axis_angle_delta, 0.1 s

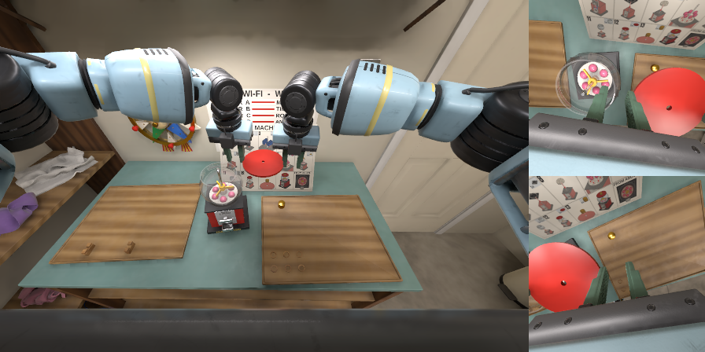R 523 -82 291, 14 -3 -99, -14 -99 1, 29. L 549 88 292, 14 -1 -99, -14 -99 -1, 29. Base. Head 0 44. Camera 121 0 627, 72 0 -70, 0 -100 0

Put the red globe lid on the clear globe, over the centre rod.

right position: -0.1 0.4 0.1; rotation: 0.81 -0.04 0.59 0.8; gripper: 3.0
left position: -0.1 -0.4 0.1; rotation: -1.00 -0.05 -0.03 0.7; gripper: 3.0
base: 0.0 0.8 0.0
